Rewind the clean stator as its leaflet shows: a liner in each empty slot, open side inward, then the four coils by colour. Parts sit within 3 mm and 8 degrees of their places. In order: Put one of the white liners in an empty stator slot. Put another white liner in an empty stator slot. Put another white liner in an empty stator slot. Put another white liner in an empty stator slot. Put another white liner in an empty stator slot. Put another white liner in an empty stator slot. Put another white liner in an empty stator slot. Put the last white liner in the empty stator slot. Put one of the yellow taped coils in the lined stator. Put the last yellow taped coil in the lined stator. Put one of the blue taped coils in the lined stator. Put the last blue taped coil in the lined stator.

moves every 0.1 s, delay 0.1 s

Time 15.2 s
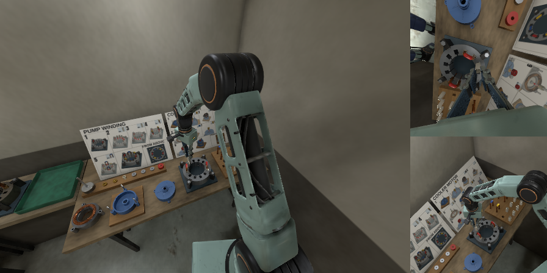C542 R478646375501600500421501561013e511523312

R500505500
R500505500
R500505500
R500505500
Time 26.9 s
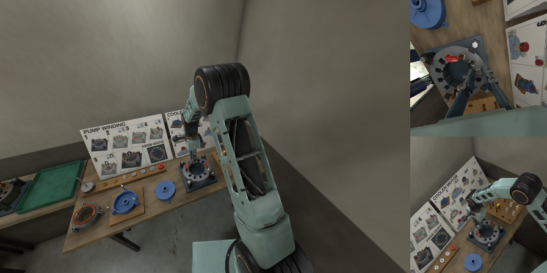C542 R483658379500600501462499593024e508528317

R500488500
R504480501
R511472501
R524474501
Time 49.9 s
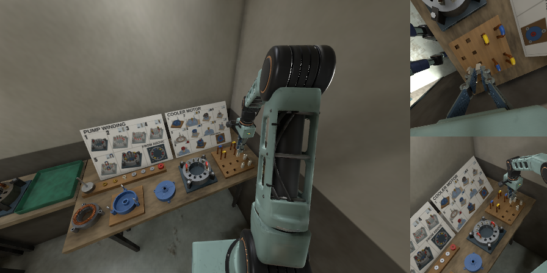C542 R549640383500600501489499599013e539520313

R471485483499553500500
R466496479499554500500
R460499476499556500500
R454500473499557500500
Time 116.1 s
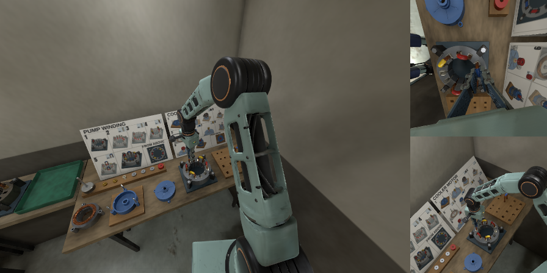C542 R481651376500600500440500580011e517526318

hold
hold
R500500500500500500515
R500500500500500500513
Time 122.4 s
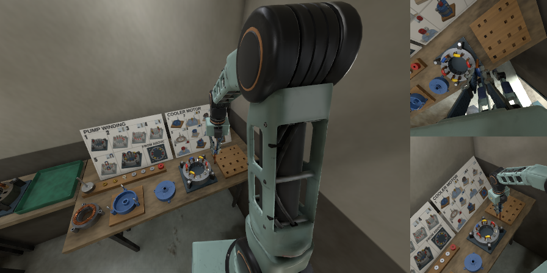C542 R511628365500600500600500494011e523509294

R472504477499551501500
R477510481500546500500
R485515487500534500500
R491517492500522500500
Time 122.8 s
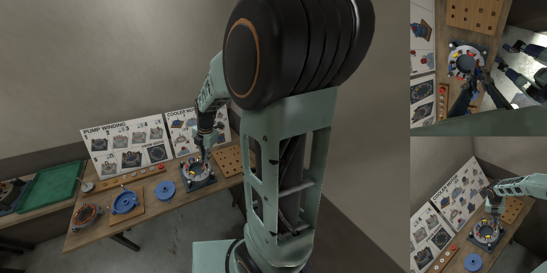C542 R499631355500600501571501430011e518508287

R495514496500511501500
R498508498
R500504500
hold
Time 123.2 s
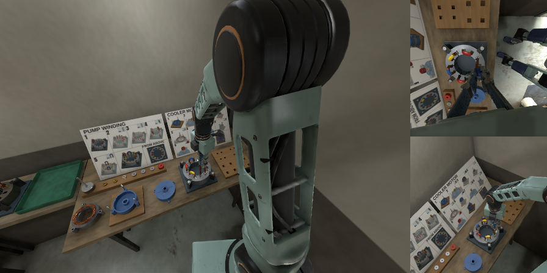C542 R497636354499600501560501420011e516509289

R500501500
hold
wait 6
R499501501
R499503501
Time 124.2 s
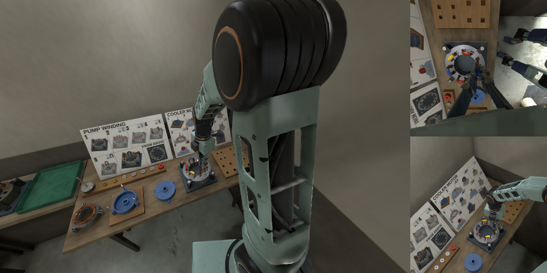C542 R497636354499600501560501420011e516509289

R500504501
R500505500
R500505500
R500506500
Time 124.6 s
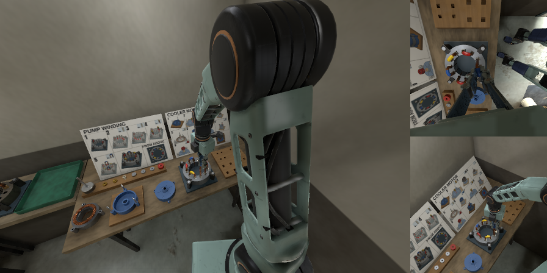C542 R497638354499600501560501420011e515509290

R500505500
R500505499
R500505499
R500506500
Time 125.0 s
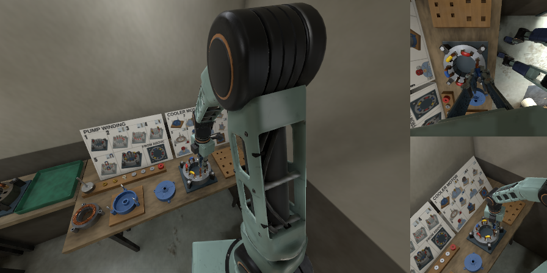C542 R497641354499600501560501420011e514510291

R500505500
R500505500
R500505500
R500506500
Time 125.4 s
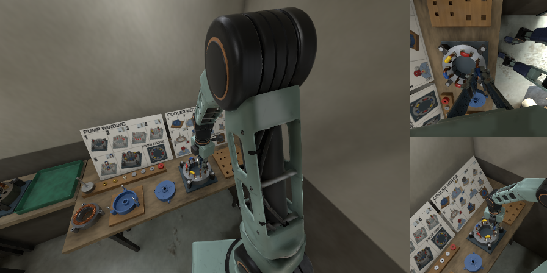C542 R497643354499600501560501420011e514511293

R500506500
R500505500
R500505500
R500505500
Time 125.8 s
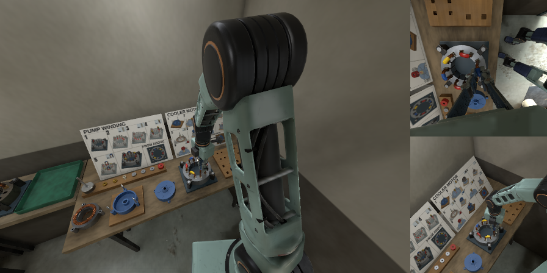C542 R497646354499600501560501420011e513512294

R500505500
R500505500
R500506500
R500506500
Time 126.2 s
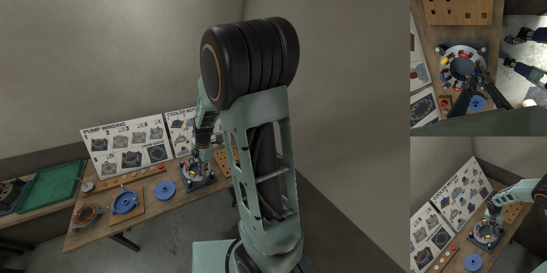C542 R497648354499600501560501420011e512513296

R500505500
R500505500
R500505500
R500504500
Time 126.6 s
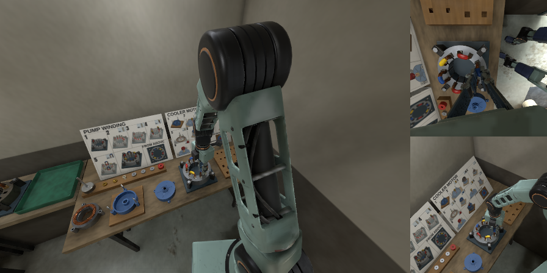C542 R497651354499600501560501420011e511514298

R500503500
hold
hold
R500500500
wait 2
R500500500500500500515
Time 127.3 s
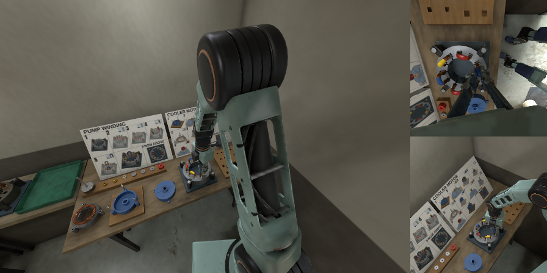C542 R497652354499600501560501420011e511514299

R500500500500500500513
hold
hold
hold
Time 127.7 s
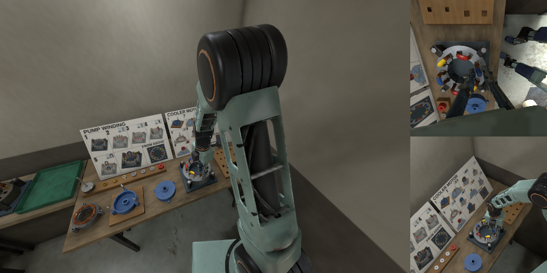C542 R497652354499600501560501420024e511514299

hold
R500497500
R500492500
R500483500
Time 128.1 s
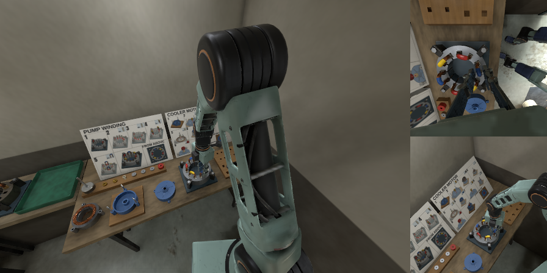C542 R497651354499600501560501420024e511514298

R500472500
R500461500501500500500
R499452499503500501500
R498451497507500503500
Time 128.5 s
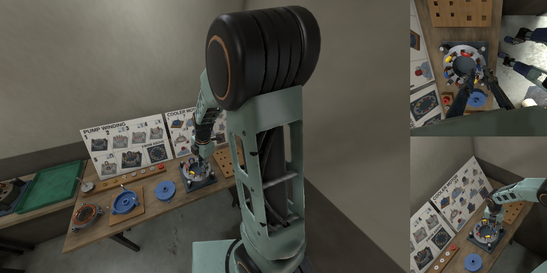C542 R497640354499600502560502420024e515510290

R497457494513500505500
R497468493516500506500
R497479493517500506500
R496488495515500506500
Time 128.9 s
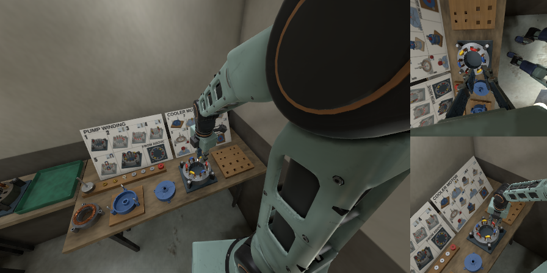C542 R496621352492598519560520422024e526503271

R497496496510500504500
R498500498505500502500
hold
hold
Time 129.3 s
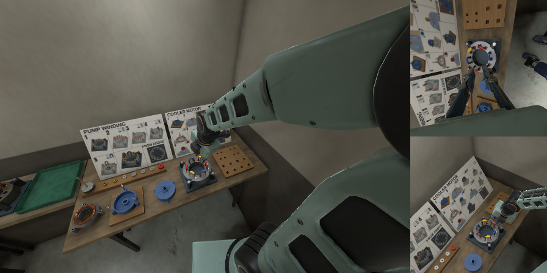C542 R495618350486593535558537427024e533502260

hold
hold
hold
hold
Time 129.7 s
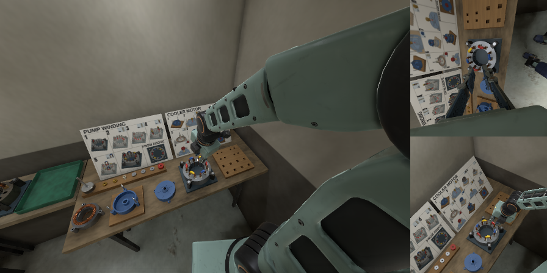C542 R495618350486593535558537427024e533502260

hold
hold
hold
hold
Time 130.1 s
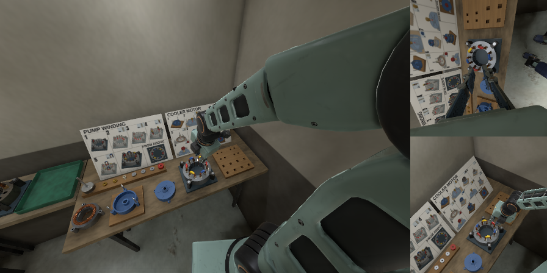C542 R495618350486593535558537427024e533502260

done
